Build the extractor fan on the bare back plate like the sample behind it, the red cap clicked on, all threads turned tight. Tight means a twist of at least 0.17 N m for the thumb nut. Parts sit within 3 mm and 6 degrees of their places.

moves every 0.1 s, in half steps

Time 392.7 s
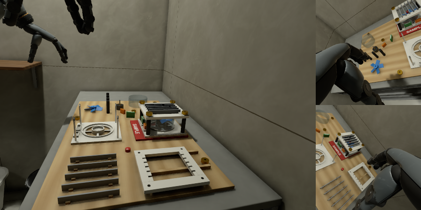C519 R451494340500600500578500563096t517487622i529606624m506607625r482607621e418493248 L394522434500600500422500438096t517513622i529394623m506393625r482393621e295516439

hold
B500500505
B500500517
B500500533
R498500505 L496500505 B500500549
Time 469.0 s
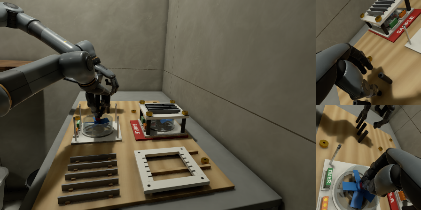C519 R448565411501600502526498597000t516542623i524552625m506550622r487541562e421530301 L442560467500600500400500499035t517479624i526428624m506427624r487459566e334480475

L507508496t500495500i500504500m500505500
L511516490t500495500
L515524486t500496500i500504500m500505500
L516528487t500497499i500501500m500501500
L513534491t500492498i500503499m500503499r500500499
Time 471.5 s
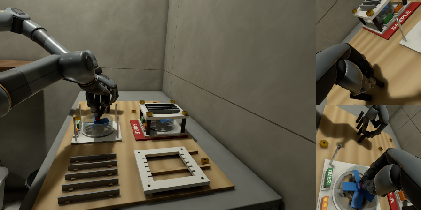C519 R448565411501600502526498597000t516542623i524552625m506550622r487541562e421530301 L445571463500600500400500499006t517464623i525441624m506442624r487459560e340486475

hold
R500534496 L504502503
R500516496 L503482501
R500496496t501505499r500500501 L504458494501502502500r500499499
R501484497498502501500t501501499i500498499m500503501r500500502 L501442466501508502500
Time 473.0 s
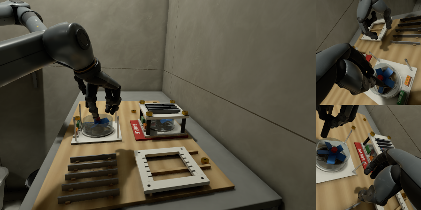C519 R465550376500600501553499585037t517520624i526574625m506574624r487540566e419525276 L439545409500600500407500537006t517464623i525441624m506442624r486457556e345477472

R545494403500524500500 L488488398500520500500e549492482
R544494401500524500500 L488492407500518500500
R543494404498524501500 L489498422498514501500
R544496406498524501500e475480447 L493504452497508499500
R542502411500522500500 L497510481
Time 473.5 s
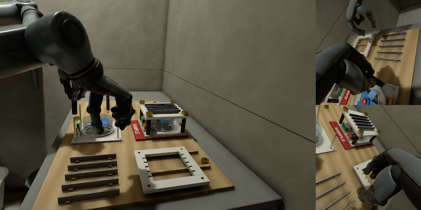C519 R477549349500600501571500570038t517520624i526574625m506574624r487540566e413521259 L437545389500600500413500549006t517464623i525441624m506442624r486457556e356476467

R532512434499514498500 L500508496
R519518459497508499500 L499504498
R509512482
hold
R500500500500500500500 Lt500487496
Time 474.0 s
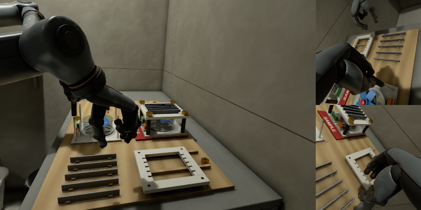C519 R481551341500600500575500566038t517520624i526574625m506574624r487540566e409520254 L437545388500600499413500549006t517464623i525441624m506442624r486457556e357477467

hold
hold
hold
hold
L497496499
hold
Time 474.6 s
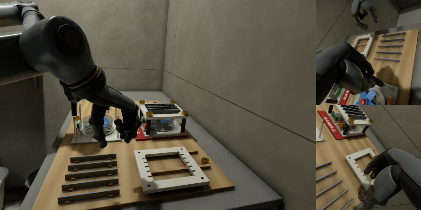C519 R481551341500600501575500566038t517520624i526574625m506574624r487540566e409520254 L436545388500600499413500549006t516464623i525441624m506442624r486457556e357477467

R498500501 L497498499
hold
hold
L500502500
L502504499499500503500
L503504501497500504500
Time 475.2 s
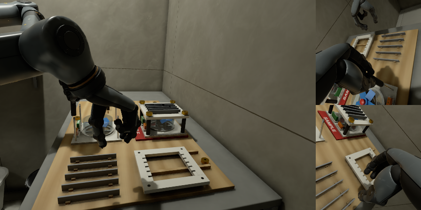C519 R481551341500600501575500566038t517520624i526574625m506574624r487540566e409521254 L436545388499600499413500549006t516464623i525441624m506442624r486457556e357477467

L503504501497500504500
L501506502
L500508500498500501500
L500508500
L500508500
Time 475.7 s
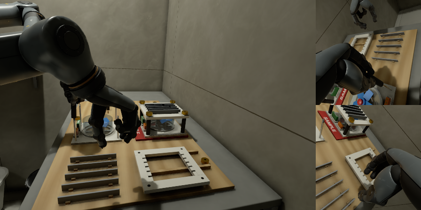C519 R481551341500600501575500566038t517520624i526574625m506574624r487540566e409521254 L437547388497600497413499549006t516464623i525441624m506442624r486457556e357478467

L500508500
L500508500
L500506500t502486495
hold
hold
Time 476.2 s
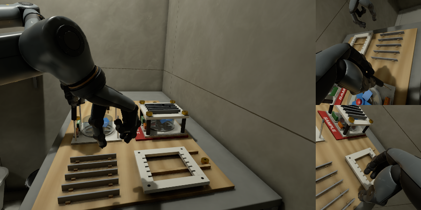C519 R481551341500600501575500566038t517520624i526574625m506574624r487540566e409521254 L437549388497600497413499549006t517464623i525441624m506442624r486457556e358479467

L498504501
L498526501
L500550500
L500568500501500502500
L500570500e515534499
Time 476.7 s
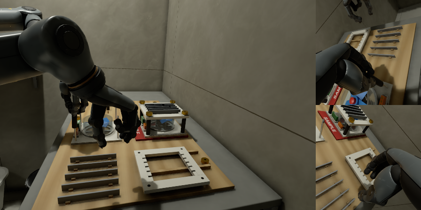C519 R481551341500600501575500566038t517520624i526574625m506574624r487540566e409521254 L436558388497600497413498549006t517464623i525442624m506443624r486457556e360484467

L500562500e513530498
L503550501t501489496i500506498m500504498
L503528501t500496499i500502500m500501500
L501508502t500501500i500499500m500499500
Li500498500m500498500
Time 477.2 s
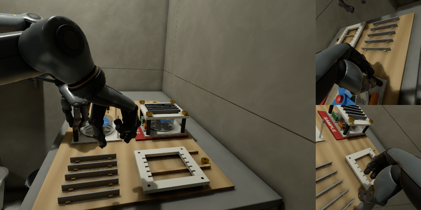C519 R481551341500600501575500566038t517520624i526574625m506574624r487540566e409521254 L436569388497600498413499549008t517466623i525441625m506443624r486457556e362490467

Lt500501500i500498500m500498500
Lt500502500i500497500m500497500
L500498500t500505500i501494500m500493500r500501502
L500492500t500506500r500501505
L499482498t500504500r500503506
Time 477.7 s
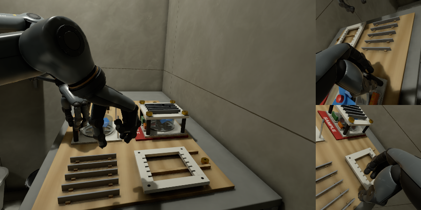C519 R481551341500600501575500566038t517520624i526574625m506574624r487540566e409521254 L437568388497600497413499549019t517471624i525435624m506436624r487458558e362490467

L499466498i500499500m500498501r500502506
L499452507r500501505
L501450542500498500500r500500504
L503458577500494500500
L504472597500492500500
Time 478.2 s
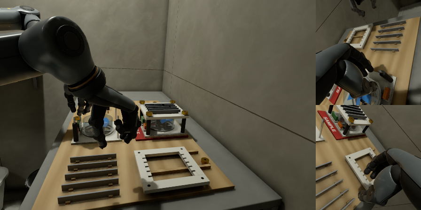C519 R481551341500600501575500566038t517520624i526574625m506574624r487540566e409521254 L437557397497600498412499547022t517473624i525434624m506434625r487460566e354482470

L505482606502492499500e439476518
L504490608502492499500e446478512
L505496606502490499500
L505498606502490499500
L504500608503490501500
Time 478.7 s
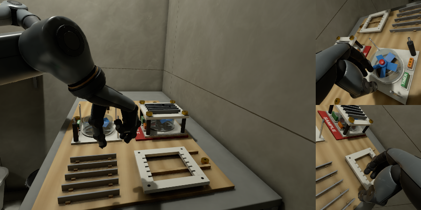C519 R481551341500600501575500566038t517520624i526574625m506574624r487540566e409520254 L438555426499600498408499539022t517473624i525434624m506434625r487460566e339478473

L505500607502492499500
L505502607500492500500
L505504606500490500500
L505506606502490499500
L505508606503492501500
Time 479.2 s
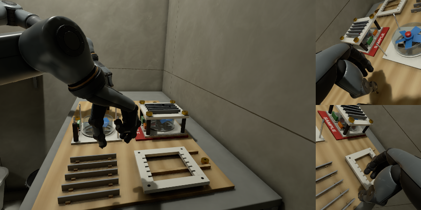C519 R481551341500600501575500566038t517520624i526574625m506574624r487540566e409520254 L439555453499600498405500531022t517473624i525434624m506434625r487460566e333478474

L504508604503492501500e506500499
L505512594502492499500
L506514578502494499500
L500518545
L499514516502498499500
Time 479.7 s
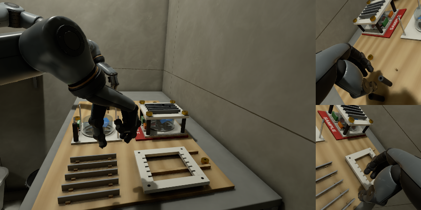C519 R481551341500600501575500566038t517520624i526574625m506574624r487540566e409520254 L440559478499600499403499525022t517473624i525434624m506434625r487460566e335480474

L501508502
hold
hold
hold
L501518488
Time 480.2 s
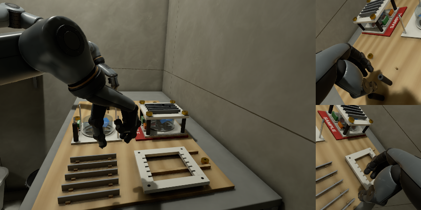C519 R481551341500600501575500566038t517520624i526574625m506574624r487540566e409520254 L441560479500600500403500525022t517473624i525434624m506434625r487460566e335480474

L503536476
L503546480500502500500
L502544490t500497500i500502500m500503500
L499530498t500495500i500504500m500506500
L498512501i500504500
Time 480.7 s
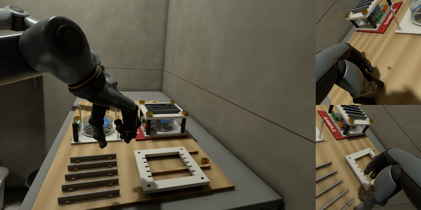C519 R481551341500600501575500566038t517520624i526574625m506574624r487540566e409520254 L441571475499600500403500525018t517470624i525436624m506437625r487460566e338484475

Lt499496500i500504500m500506500
Lt499496500i500504500m500506500
Lt500496500i500504500m500506500
Lt501500500i500505500m500504499
Lt500499500i500501500m500502499
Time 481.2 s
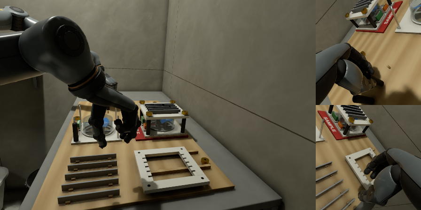C519 R481551341500600501575500566038t517520624i526574625m506574624r487540566e409520254 L441571475500600500403500525009t517467624i525441625m506444626r487460566e338484475

L500500500t500492498i500502499m500504498
Lt501485495i500504498m500505497r500500497
Lt501486496
L500496500i500505498m500506497r500500497
L499476498t501490497i500506498m500507497r500500497
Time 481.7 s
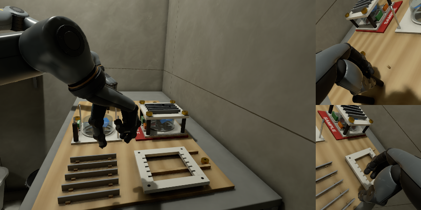C519 R481551341500600501575500566038t517520624i526574625m506574624r487540566e409520254 L441571475500600500403500525006t517465623i525441624m506444625r487460563e338484475

L502452495r500500497
L507430478
L515420459r500500497e493470495
L524428436
L531442419
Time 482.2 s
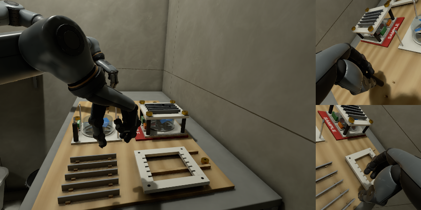C519 R481551341500600501575500566038t517520624i526574625m506574624r487540566e409520254 L444553466500600500403500525006t517465623i525441624m506444625r487460559e336478474

L533456411t500489497r500499498
L536464408t500488496
L537474405e545488486
L536480403r500499499
L537484400r500498499
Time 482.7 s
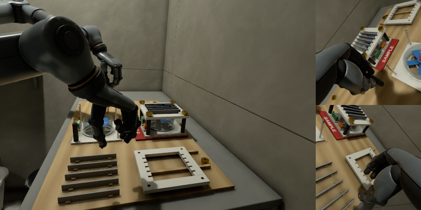C519 R481551341500600501575500566038t517520624i526574625m506574624r487540566e409520254 L454544441499600500403499525006t516465623i525441624m506444625r487459557e347475471

L539488401
L538492402e561496474
L536494403e562494468
L538498402e564498463
L538502402
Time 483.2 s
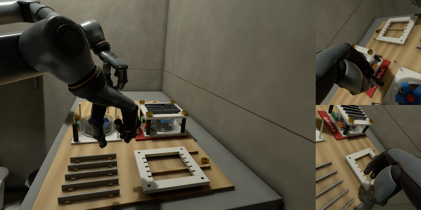C519 R481551341500600500575500566038t517520624i526574625m506574624r487540566e409520254 L465542414499600500403499525006t516465623i525441624m506444625r486457556e364474463

L534506413
L526510428
L514514457499498498500
L505512484
L501508497
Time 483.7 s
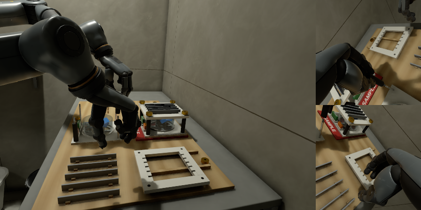C519 R481551341500600501575500566038t517520624i526574625m506574624r487540566e409520254 L471545398499600500403500524006t516465623i525441624m506444625r486457556e375477455

hold
hold
hold
L498500501
L499502503
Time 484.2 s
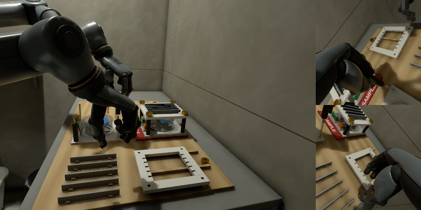C519 R481551341500600501575500566038t517520624i526574625m506574624r487540566e409520254 L471545398500600500403500525006t516465623i525441624m506444625r486457556e375477455

L499504503497500499500
L498506501
L500506500
L500508500
L500508500
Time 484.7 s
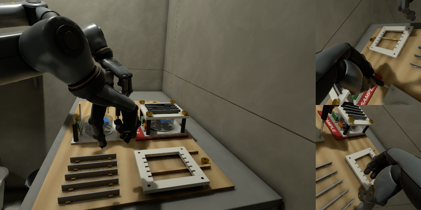C519 R481551341500600501575500566038t517520624i526574625m506574624r487540566e409520254 L471547398500600499403501525006t516465623i525441624m506444625r486457556e374478456

L500508500
L500508500
L500508500
hold
L498502501
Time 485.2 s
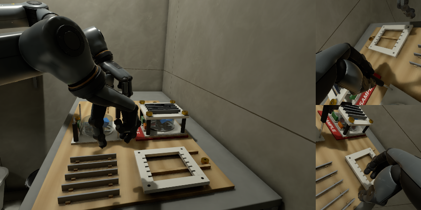C519 R481551341500600501575500566038t517520624i526574625m506574624r487540566e409520254 L471549398500600499403501525006t516465623i525441624m506444625r486457556e375479456

hold
hold
Lt502488496i499507498
L500512500e504498495
L502536499498500501500
L502558499t501489497i500506498m500506498
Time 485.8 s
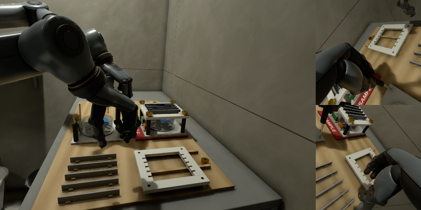C519 R481551341500600501575500566038t517520624i526574625m506574624r487540566e409520254 L471550398501600499403501525006t517465623i525441624m506445625r486457556e375480455

L498582501499500503500t501488496m500506498
L500586500t501486496i499507498
L503560501t501485495i499508497m500506497
L500536500500500500500t501492498i500504499m500503499
L500516500t500499500i500499500m500499500
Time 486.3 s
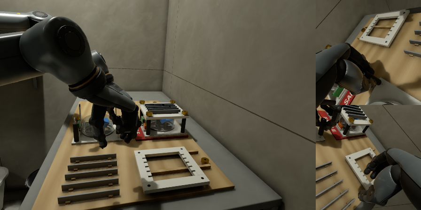C519 R481551341500600501575500566038t517520624i526574625m506574624r487540566e409520254 L471568398499600498403500525006t517466624i525442624m506446625r486457556e378489455

L500504500t500501500
Lt500501500i500498500m500498500
Lt500502500i500498500m500497500
Lt500502500i500497500m500497500
L497494499t500506500i501493500m500489500r500501504
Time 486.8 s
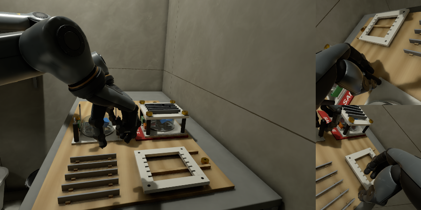C519 R481551341500600501575500566038t517520624i526574625m506574624r487540566e409520254 L471569398499600498403500525012t517468624i525438625m506442625r486457556e378490455

L497486499t500505500i500495500m500491500r500503506
L500474500t500503500i500497500m500494500r500502507e499478498
L501460502r500501506
L492450520r500500504
L478454554500496500500r500500503
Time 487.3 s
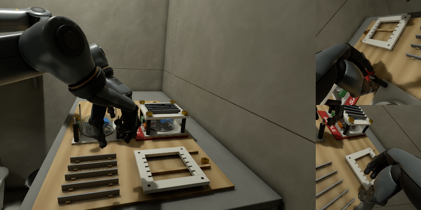C519 R481551341500600501575500566038t517520624i526574625m506574624r487540566e409520254 L470561400499600498403500525023t517473624i525434625m506434625r487460565e376484456

L469464581500494500500
L465478594500494500500e440478540
L465488599500492500500e438480536
L464492597501492502500
L464496597501492502500
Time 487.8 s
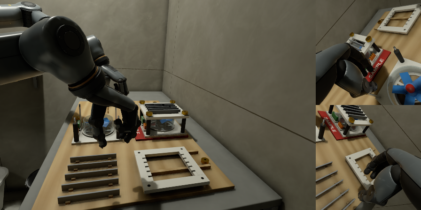C519 R481551341500600501575500566038t517520624i526574625m506574624r487540566e409520254 L461555425500600498402500518023t517473624i525434625m506434625r487460566e359479467

L464498597503492501500
L462500598503492501500
L462500598500490500500
L464502597500490500500e450492512
L463502600501492502500e453490508
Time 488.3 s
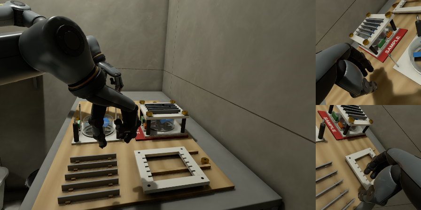C519 R481551341500600501575500566038t517520624i526574625m506574624r487540566e409520254 L451555452500600499400500509023t517473624i525434625m506434625r487460566e343478472

L464502597501492502500e459496508
L464506597501492502500e461500507
R500500500 L464508597502492499500e466498504
L463508600502492499500e471502504
L468510591501492502500
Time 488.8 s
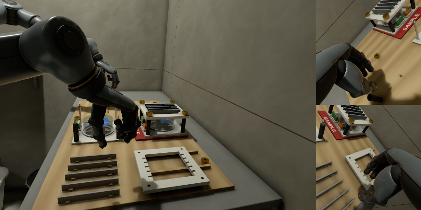C519 R481551341500600501575500566038t517520624i526574625m506574624r487540566e409520254 L441556479500600499400500502023t517473624i525434625m506434625r487460566e332477474

L470514578501494502500
L482514552
L492514524500498500500
L498512505
hold
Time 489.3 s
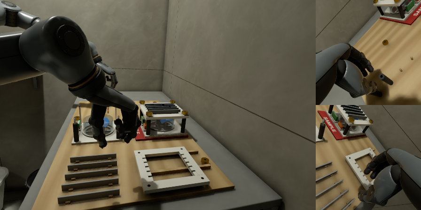C519 R481551341500600501575500566038t517520624i526574625m506574624r487540566e409520254 L436560491500600499400500499023t517473624i525434625m506434625r487460566e331479474

hold
hold
L505516484
L510534472
L509544478
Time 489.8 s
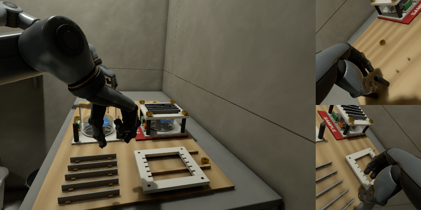C519 R481551341500600501575500566038t517520624i526574625m506574624r487540566e409520254 L437564488499600499400499499023t517473624i525434625m506434625r487460566e333480475

L504546491502500499500t500496500i500503500m500503500
L502532499t500494500i500505500m500505500
L500512500t500494500m500505500
Lt500494500i500505500m500506500
Lt500494500i500505500m500506500
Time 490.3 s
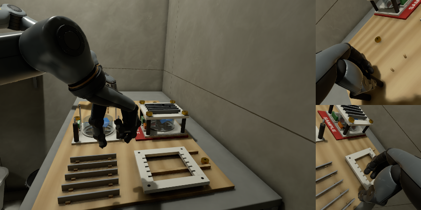C519 R481551341500600501575500566038t517520624i526574625m506574624r487540566e409520254 L438571487500600500400500499013t517467624i525438625m506439625r487460566e335482475

Lt500494500i500505500m500506500
Lt500498499i500502500m500502499
Lt501492497i500503499m500503498
Lt501486495i500505498m500506497r500500497
Lt502482493i499508497m500508496
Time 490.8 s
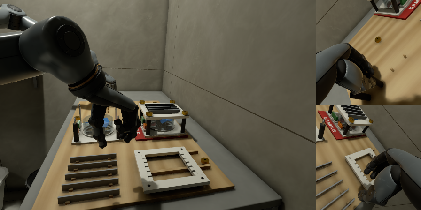C519 R481551341500600501575500566038t517520624i526574625m506574624r487540566e409520254 L438571487500600500400500499007t517465624i525441625m506442625r487460566e335482475

Lt501483494r500500497
L500496500m500508496r500500497
L500478500t501489497i500506498m500506498r500500497
L502454495
L510438472r500500497e491478496
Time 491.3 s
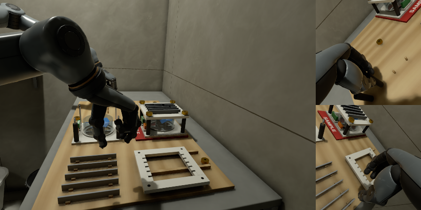C519 R481551341500600501575500566038t517520624i526574625m506574624r487540566e409520254 L438566486500600500400500499006t517464624i525441625m506442625r487459561e333481475

L520434447m500506497e497476495
L529440429
L533452420r500499498
L535460415t501487496m500506497
L537466409t501486495i499507497m500507497
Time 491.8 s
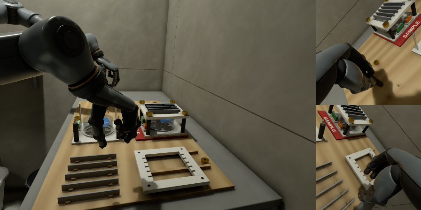C519 R481551341500600501575500566038t517520624i526574625m506574624r487540566e409520254 L446551467500600500400500499006t517464624i525441625m506442625r487459558e336476473

L537470409t501484494i499508497r500499499
L537474409m500508496e547490487
L539478408t501486496i499507498m500507497r500499499e550486483
L537482409t501489496i500506498m500506497
L533488416
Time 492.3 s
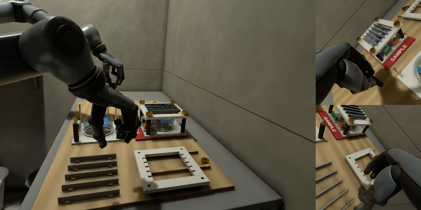C519 R481551341500600501575500566038t517520624i526574625m506574624r487540566e409520254 L456544442499600500400499499006t517464624i525441625m506442625r486457556e348474470

L529494429
L518502457
L507510483
L500510496
hold
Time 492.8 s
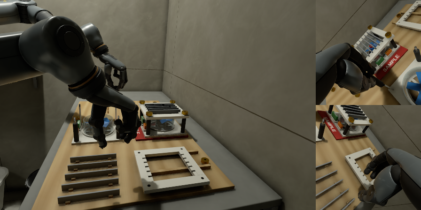C519 R481551341500600501575500566038t517520624i526574625m506574624r487540566e409520254 L461545431499600500400499499006t517464623i525441625m506442625r486457556e356475467

hold
hold
hold
L501502502496498497500
L501504502494498496500
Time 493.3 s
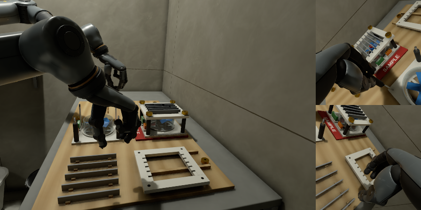C519 R481551341500600501575500566038t517520624i526574625m506574624r487540566e409520254 L461545432500600499400500498006t517464623i525441625m506442625r486457556e355475468

L501504502495500498500
L501504502496500497500
L500506500497500499500
L500508500
L500508500
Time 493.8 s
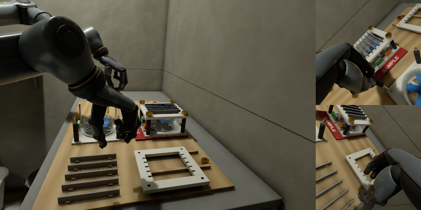C519 R481551341500600501575500566038t517520624i526574625m506574624r487540566e409520254 L461547432502600496400501498006t517464623i525441625m506442625r486457556e355476468

L500508500
L500508500
L500506500
hold
hold
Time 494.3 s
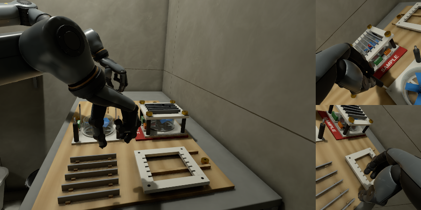C519 R481551341500600501575500566038t517520624i526574625m506574624r487540566e409520254 L461549432502600496400501498006t517464623i525441625m506442625r486457556e355477468

hold
L498526501
L498552501
L500568500501500502500e517524498
L502570499e519526497
